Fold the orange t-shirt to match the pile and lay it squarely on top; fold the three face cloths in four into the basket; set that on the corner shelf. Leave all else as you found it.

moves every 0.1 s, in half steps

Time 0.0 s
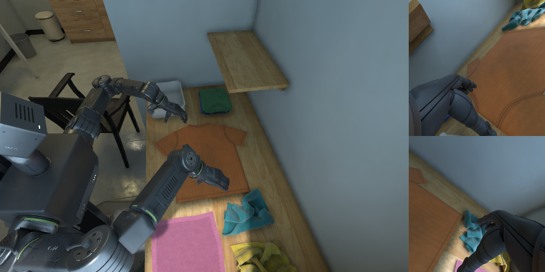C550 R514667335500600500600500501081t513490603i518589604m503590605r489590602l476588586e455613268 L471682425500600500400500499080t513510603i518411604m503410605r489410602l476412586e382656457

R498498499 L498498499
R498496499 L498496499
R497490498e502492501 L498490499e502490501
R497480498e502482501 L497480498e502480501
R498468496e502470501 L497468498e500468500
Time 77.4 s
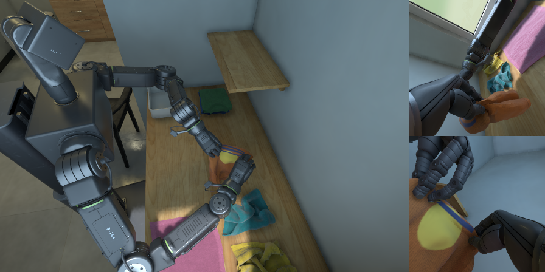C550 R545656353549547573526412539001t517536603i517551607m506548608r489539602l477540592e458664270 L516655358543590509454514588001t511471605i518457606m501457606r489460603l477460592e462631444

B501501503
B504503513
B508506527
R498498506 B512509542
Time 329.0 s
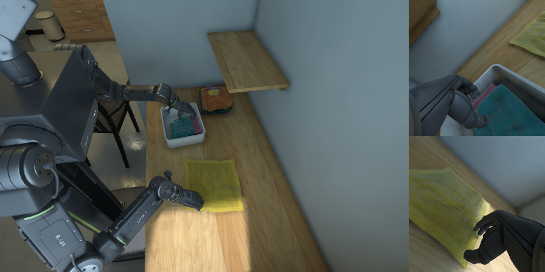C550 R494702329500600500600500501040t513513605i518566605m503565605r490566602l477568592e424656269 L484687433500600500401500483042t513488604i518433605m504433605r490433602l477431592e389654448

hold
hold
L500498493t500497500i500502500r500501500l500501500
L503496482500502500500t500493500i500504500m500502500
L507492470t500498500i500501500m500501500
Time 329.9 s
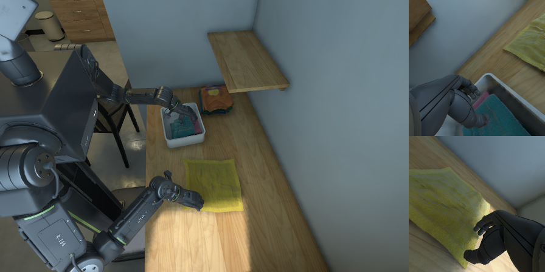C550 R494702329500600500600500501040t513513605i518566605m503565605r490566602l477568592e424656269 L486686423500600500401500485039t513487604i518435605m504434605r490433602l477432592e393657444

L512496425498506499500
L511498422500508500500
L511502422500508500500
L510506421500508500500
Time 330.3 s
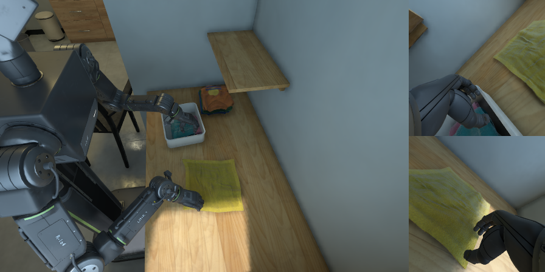C550 R494702329500600500600500501040t513513605i518566605m503565605r490566602l477568592e424656269 L488686410500600500401500490040t513487604i518434605m504434605r490433602l477432592e398660437

L508510420500508500500
L506514423500508500500
L504518426498510499500
L504522432498508499500
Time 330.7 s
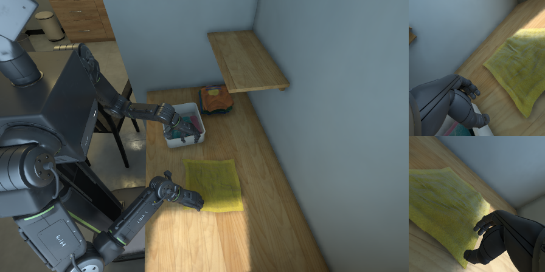C550 R494702329500600500600500501040t513513605i518566605m503565605r490566602l477568592e424656269 L490688396500600500400500495040t513487604i518434605m504434605r490433602l477432592e402663429

L504528436498508499500
L504538444500508500500
L502546450
L499548460500506500500
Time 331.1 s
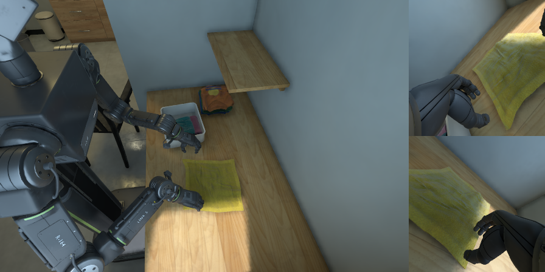C550 R494703329500600500600500501040t513513605i518566605m503565605r490566602l477568592e424656269 L491693387500600500400500499040t513487604i518434605m504434605r490433602l477432592e403664423

L498546469
L497538476498504499500
L497528483
L499516492
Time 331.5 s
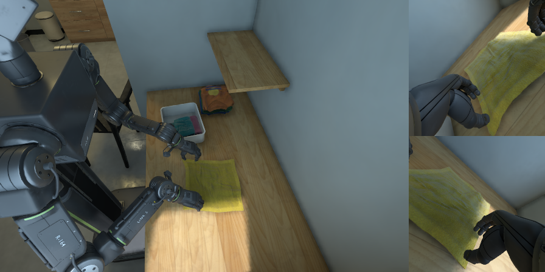C550 R494702329500600500600500501040t513513605i518566605m503565605r489566602l477568592e424656269 L491702381500600500400500502040t513487604i518434605m504434605r490433602l477432592e403665420

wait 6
L499500502
hold
hold
hold
R497504500 L497504500
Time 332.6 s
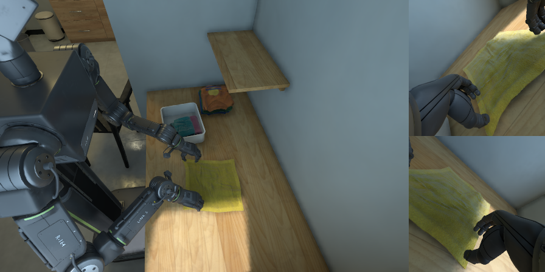C550 R494703329500600500600500501040t513513605i518566605m503565605r490566602l477568592e424656269 L491703381500600500400500502040t513487604i518434605m504434605r490433602l477432592e403665420

R497508500 L497508500
R497514500500502500500 L497514500
R497518500500504500500 L499518502
R497522500 L500522500
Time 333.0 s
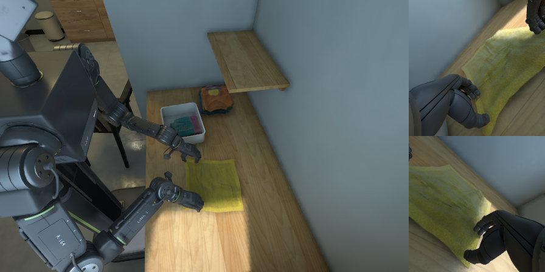C550 R494705329500600500600500500040t513513605i518566605m503565605r489566602l477568592e423657269 L491705381500600500400500502040t513487604i518434605m504434605r490433602l477432592e402665420

R497522500501504498500 L500522500
R498520499 L498520499e506498509
R498516499 L497514500e508498516
R497508500500502500500 L497508500
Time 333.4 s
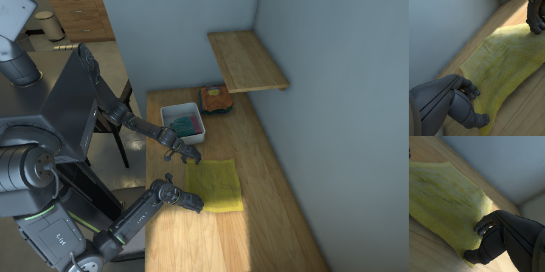C550 R494708329501600500600499498040t513513605i518566605m503565605r489566602l477568592e422657270 L491708381500600500400500502040t513487604i518434605m504434605r490433602l477432592e403665421

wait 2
Ri500499500
hold
Rt500503500i500497500m500497500r500497500l500496500 Lt500497500i500503500m500502500r500503500l500501500
R500504500t500505500i500495500m500495500r500495500l500494500 L500506500t500495500i500505500m500504500r500505500l500504500
R503504500r500495500l500494500 L504506501m500504500r500505500
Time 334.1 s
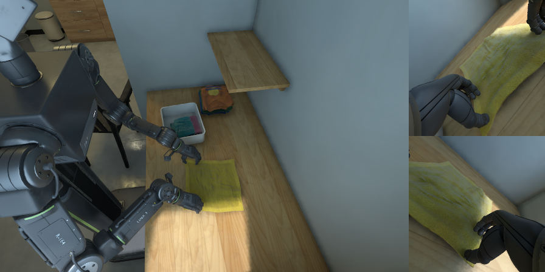C550 R494708329501600500600499498037t513514605i518564605m504564605r490563602l477564592e422658271 L491708381501600500400501502037t512486604i518436605m504436605r490436602l477434592e404665422

R506504499t500505500i500495500m500495500r500495500l500494500 L504506501t500496500i500505500m500504500r500505500l500503500
R507504500t500505500i500495500m500495500r500494500l500495500 L504506501t500496500i500505500m500504500r500505500l500504500
R507504500t500505500i500495500r500494500l500495500 L506506502t500496500i500505500m500504501r500505500
R507504500t500505500i500495500m500496500r500494500l500495500 L506506502t500495500i500506500m500504501r500505500l500504500
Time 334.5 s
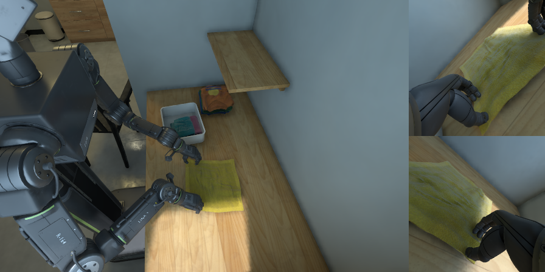C550 R495708329500600500600500498027t512518605i518559605m504558605r490556602l477557592e423658271 L492708381501600500400501502030t512483605i517440605m504440605r490442602l477439592e405665421

R507504500t500506500i500495500m500496500r500494500l500495500 L506506502t500495500i500506500m500504500r500505500l500504500
R507504500t500506500i500495500m500496501r500494500l500495500 L506506502t500495500i500506500m500505500r500505500l500505500
R507504500t500506500i500495500m500496501r500494500l500495500 L506506502t501494500i500506500m500505500r500505500l500505500
R507504500t500507499i500495500m500496500r500494500l500495500 L506506502t501494500i500506500m500505500r500505500l500505500
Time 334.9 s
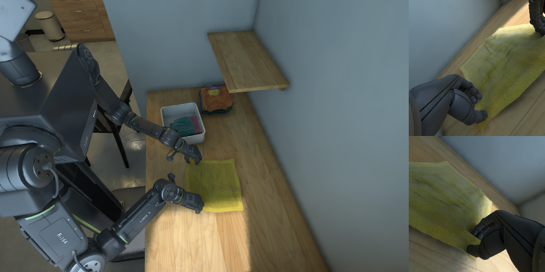C550 R497708329500600500600500498017t512524605i517553605m504553605r489549603l476551592e424658271 L494708381501600500400501502020t512479605i518446606m504446605r490449602l477444592e406665421

R507506500t500507500i500495500m500495500r500494500l501495500 L504506501t501494500i500507500m500505500r500505500l500506500
R506506499t500507500i500494500m500495500r500494500l501495500 L506506499t500494499i500507499m500505500r500505500l500506500
R506504499t501507499i500494500m500496500r500494499l500495500 L507506500t500493499i500508499m500505500r500505500l500506500e511496505
R506506499t501503499i500494500m500495500r500495499l500495500 L507506500t500493499i500507499m500505500r500506500l500506500e515496510
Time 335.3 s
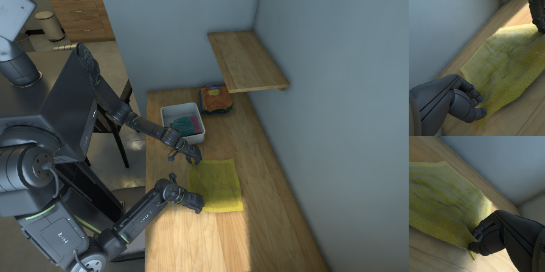C550 R498708329500600500600500498007t512528605i517547606m504547605r489542602l477545592e425658272 L495708381500600500400500502010t512475605i518453606m504452605r490455602l477451592e407664421

R507506500i500493499m500495500l500495500 L506506502t500498500i500506500m500505500r500506500l500506500e516494516
R506506499i500493498m500495500r500498500 L504506501i500506499m500505500r500505500l500506500e514494515
Rm500495500 Li500506498m500505499l500505499e510496510
Rm500495500 Lm500506499
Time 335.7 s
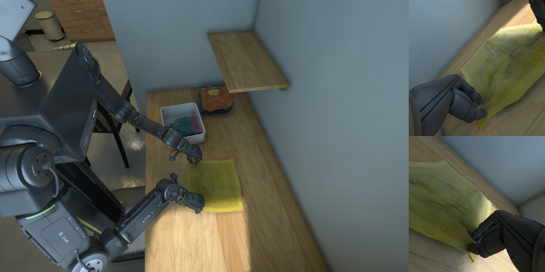C550 R499708329500600500600500498004t512525605i518541605m504542606r489538602l477540592e426657272 L496708380500600500400500502007t512477605i518458605m503457606r489461603l476459592e410663423

R500506500t501513497m500499499 Lt501488497m500502499
Rt503526491i499490496m500496497 Lt503474491i498510496m500504497
Rt505537482i498484492m501492495 Lt504463483i498516492m501508495
Rt505538480i497482491m501491495 Lt505462481i498519491m501509495
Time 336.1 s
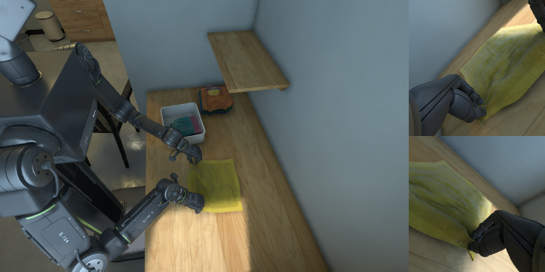C550 R499708329500600500600500498001t513528605i519540605m504542605r489538602l477540592e426658272 L496708380500600500400500502003t512475605i516459605m504458605r489461603l476460591e410663423

Rt505538480i497481490m500490495 Li499519490
R500504500 Lt505462481m500510495
Lt505462480i498520489m500511494
Lt505462480
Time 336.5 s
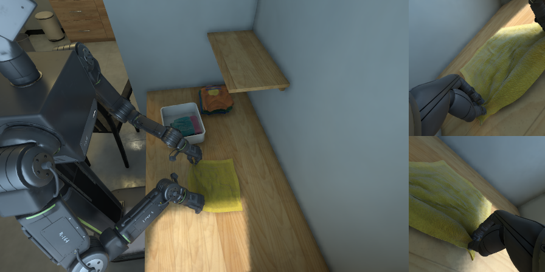C550 R499708329500600500600500498000t513528605i518540605m507542605r489538602l477540592e426658272 L496708381500600500400500502002t513474605i518459605m502459605r489461603l476460591e410663423

Lt505461480i497520489
hold
R501500498 L500502503
R503494500 L502496501i497521489m502511494
R504486501e510494493 L504488501
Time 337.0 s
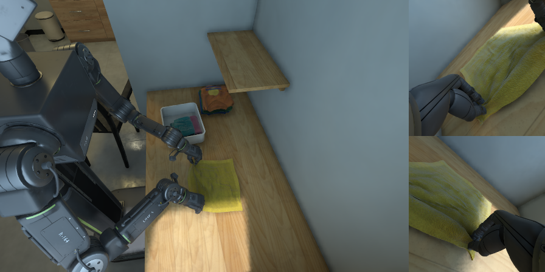C550 R499708329500600500600500498000t513528605i518540605m507542605r489538602l477540592e426658272 L496708381500600500400500502002t513473605i518458605m503458605r489461603l476460591e410663424

R506478499 L504480501
R507472500500498500500 L507472500m502512494
R507466500 L509466501
R512460501 L512460501500498500500
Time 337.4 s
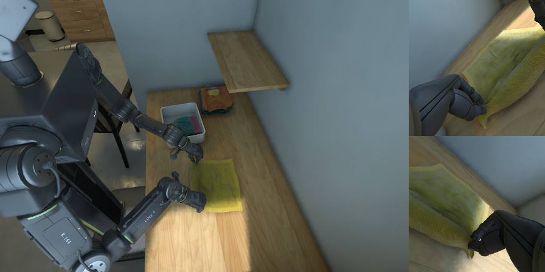C550 R501704329500600500600500498000t513529605i518540605m507542605r489538602l477540592e428656271 L498704381500600500400500502002t513473605i518458605m503459606r489461603l476460591e412663424

R516456502 L514458500
R520456500500498500500 L517456500i497522488
R522456501 L522456501500498500500
R523454499 L522456501
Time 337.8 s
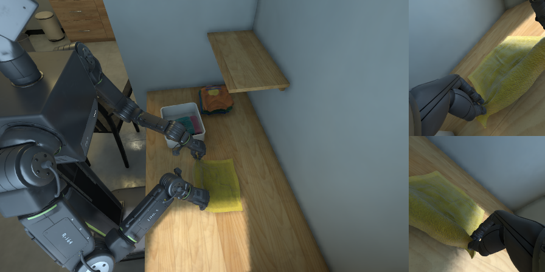C550 R504697329500600500600500499000t513529605i518541605m507542605r489538602l477540592e432655271 L501697381500600500400500501002t513473605i518458605m503459606r489461603l476460591e415662423

R524454500 L524456500
R527452500500498500500 L527452500500498500500t505461479e543484509
R530456502 L530454502e550480516
R533462502500496500500 L533460502500496500500e548480512
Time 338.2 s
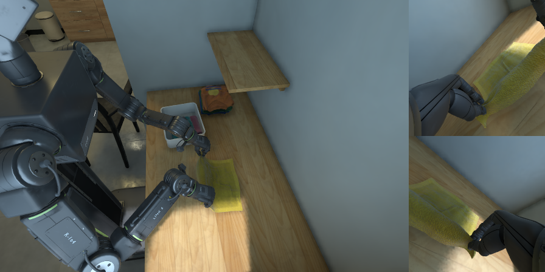C550 R509688329500600500600500500000t513529605i518541605m507542605r489538602l477540592e437654271 L506688381500600500400500499002t513473605i518458605m503459606r489461603l476460591e422660424

R534474500 L533474502e542482503
R536492498 L534492500500496500500e538482502
R534510500500498500500 L533510502e536482508
R534526500 L533528502e531484505
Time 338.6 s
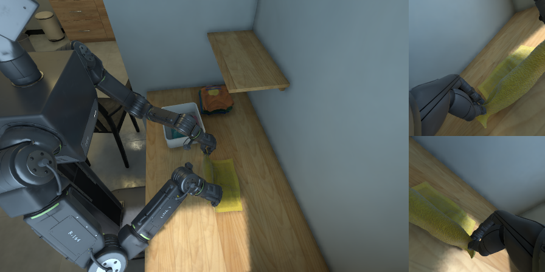C550 R515686328500600500600500501000t513529605i518541605m507542605r489538602l477540592e441652273 L512686381500600500400500498002t513473605i518458605m503459606r489461603l476460591e429657424

R533536502 L533538502501496498500e529484504
R534540500500498497500 L532540501e530482502
R533540499500496497500 L532538501
R530538499 L530538502498498499500
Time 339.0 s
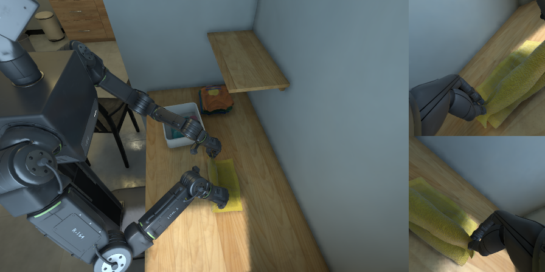C550 R522693328500600500600500503000t513529605i518541605m507542605r489538602l477540592e443652275 L519693381500600501400500496002t513473605i518458605m503459606r489461603l476460591e434654425

R527536500 L527536500
R524534500 L523534502498496499500
R522530501500498500500 L519530501
R516526502 L516526502
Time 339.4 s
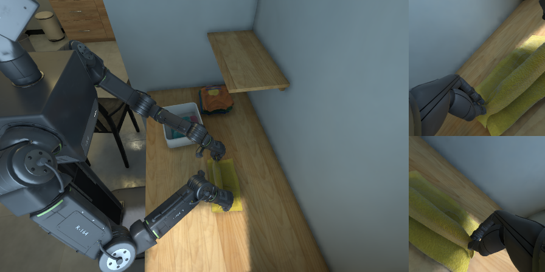C550 R527699328500600500600500504000t513529605i518541605m507542605r489538602l477540592e446653279 L523700381500600500400500494002t513473605i518458605m503459606r489461603l476460591e437653422

R512520501 L514520500
R510516500 L510516500
R507512500 L506510499
L502506501
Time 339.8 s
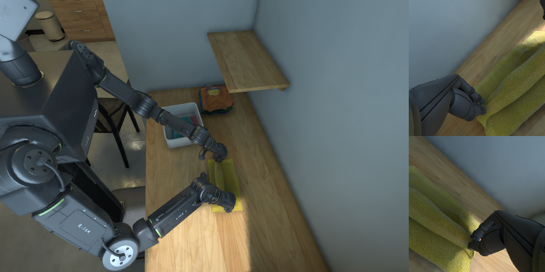C550 R530703328500600500600500505000t513529605i518541605m507542605r489538602l477540592e447653280 L526703381500600500400500494002t513473605i518458605m503459606r489461603l476460591e438653420

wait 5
R499498502
hold
hold
R497498500 Lt505461480
R497500500t504532485i498485493m497493496r500503501l499503501 L499500502t504466484i498517491m501508495r500497500l499497501
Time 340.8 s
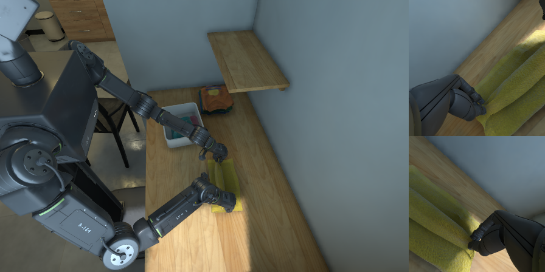C550 R530703329500600500600500505000t513529605i518541605m507542605r489538602l477540592e447653281 L526703381500600500400500494002t513473605i518458605m503459606r489461603l476460591e438653420

Rt501512495i500502499m497505499r499512502l497512502 L499502502t502485494i500500498m500494499r499488501l498488502
R499502502t500490500i500519501m498518500r499524501l498521501 L497504500t500507499i500482500m500483500r498475502l499479501
R502504501t500483500i500522501m499521501r500521500l500521500 L498504499t500516500i500481500m501481500r500479500l501479500
R503506502t500480500i499520499m500517500r501513499l502513499 L500506500t500519500i499481499m502486499
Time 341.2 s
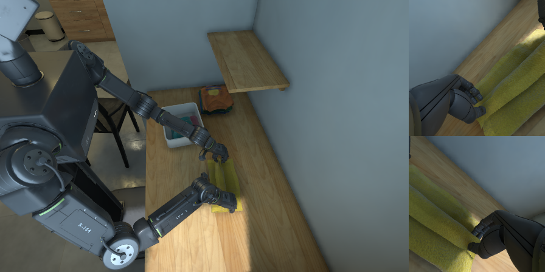C550 R530704329500600500600500505022t513522605i518556606m504557606r488558603l474559593e447653281 L526704381500600500400500494020t513477604i518444606m502444606r488440604l475441593e438653419

R504506501t500490500r501508499l501507499 L502506501t500511500m502490499r501493498l501492499
R506506502i500504499l502505499 L502506501t500503500i500496500l501496499
R509504501m500501500 L502504501m500497500
R512502501t500501500 L506502502
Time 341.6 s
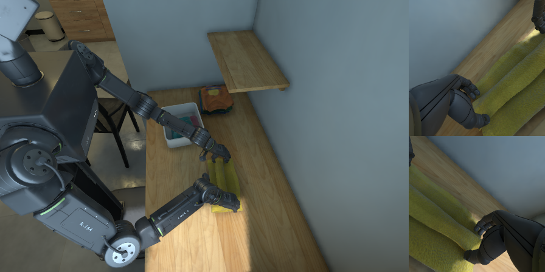C550 R531705329500600500600500505041t513512605i517566605m504565605r489566603l476567592e448653282 L527705381500600500400500494041t513488604i518434605m504435605r489434602l476433592e438653419

R516500502 L512500501
R519500501 L518500503
R522500504 L522500504
R523500502 L526498504
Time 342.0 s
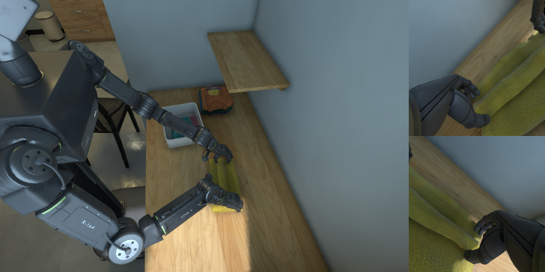C550 R535706329500600500600500505041t513513605i518566605m504566605r489566602l477568592e450652284 L530706381500600500400500494040t513488605i518434605m503434605r489434602l477433592e441651417

R525498503 L526498504
R529496504 L529498504
R531496505 L533498506
R535496503 L535496506
